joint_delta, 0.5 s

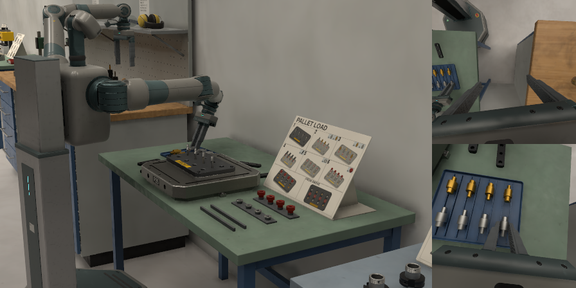R joints 90 -1 -111 47 -56 91 -132, 639 19 27, -44 3 -90, 8 100 0, 25. L joints -22 132 29 89 129 -91 18, 540 469 393, 0 0 -100, 0 100 0, 128. Torso joints 623. Base. Camera -980 -2135 703, 61 75 -24, 78 -63 0

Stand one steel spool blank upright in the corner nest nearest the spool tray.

R603610471769477357701475 L501500501500500499501500 B500500500
